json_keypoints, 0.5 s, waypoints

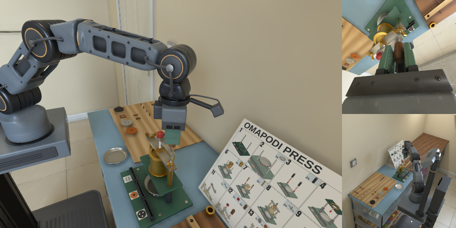R 446 -438 278, 0 0 -100, -51 -86 0, 22. Base. Camera 251 -761 557, 44 75 -49, 88 -48 5
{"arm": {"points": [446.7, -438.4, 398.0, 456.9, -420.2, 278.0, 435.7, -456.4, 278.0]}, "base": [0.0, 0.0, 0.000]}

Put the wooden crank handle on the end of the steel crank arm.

{"arm": {"points": [446.2, -437.4, 388.7, 456.3, -419.4, 268.7, 435.4, -455.1, 268.7]}}
